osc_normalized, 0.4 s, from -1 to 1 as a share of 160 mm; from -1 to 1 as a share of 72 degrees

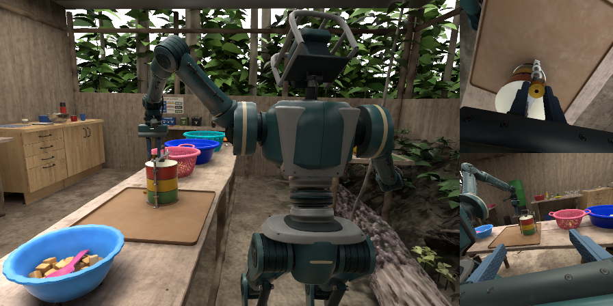R 411 -180 346, 2 100 -7, 100 -1 8, 110. L 223 562 236, -1 -1 -100, -9 100 -1, 25. Base. Camera -819 274 459, 98 -2 -20, -2 -100 2

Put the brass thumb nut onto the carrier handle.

[0.000, 0.000, 0.000, 0.000, 0.000, 0.000, -1.00, 0.004, 0.003, -0.014, 0.000, 0.000, 0.000, 1.00, 0.000, 0.000, 0.000]
